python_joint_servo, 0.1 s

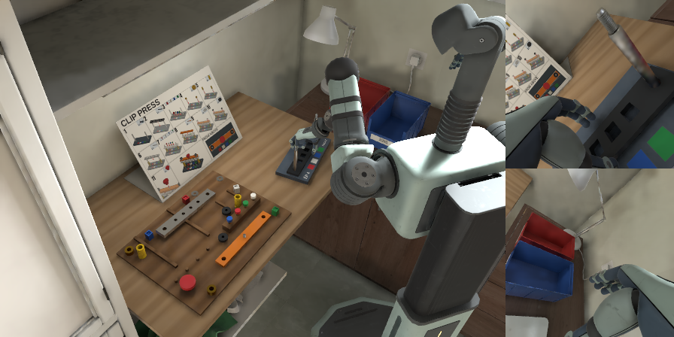R joints 171 67 44 118 79 -12 -45, 428 -350 317, 0 0 -100, 100 0 0, 81, tips 13 -10 103, 18 89 104, 3 90 105, -11 90 102. L joints 121 -11 26 98 50 -2 55, 525 135 44, 0 -1 -100, -69 -72 1, 53, tips 13 -6 104, 20 -72 105, 5 -72 105, -8 -34 55. Torso joints 756. Base. Camera -575 667 1091, 69 -21 -69, -30 -95 0
right.servo_j([2.986, 1.174, 0.767, 2.053, 1.378, -0.205, -0.787])
right.gripper.move(0.081)
right.move_thumb(0.013, -0.010, 0.103)
right.move_index(0.018, 0.089, 0.104)
right.move_middle(0.003, 0.090, 0.105)
right.move_ring(-0.011, 0.090, 0.102)
left.servo_j([2.108, -0.197, 0.456, 1.715, 0.872, -0.043, 0.968])
left.gripper.move(0.053)
left.move_thumb(0.013, -0.006, 0.104)
left.move_index(0.020, -0.072, 0.105)
left.move_middle(0.005, -0.072, 0.105)
left.move_ring(-0.008, -0.034, 0.055)
torso.move(0.756)
base.move(0.000, 0.000, 0.000)

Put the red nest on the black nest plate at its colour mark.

right.servo_j([2.988, 1.175, 0.767, 2.055, 1.379, -0.205, -0.787])
left.servo_j([2.229, -0.171, 0.494, 1.767, 0.884, -0.111, 0.939])
left.gripper.move(0.054)
left.move_middle(0.005, -0.073, 0.105)
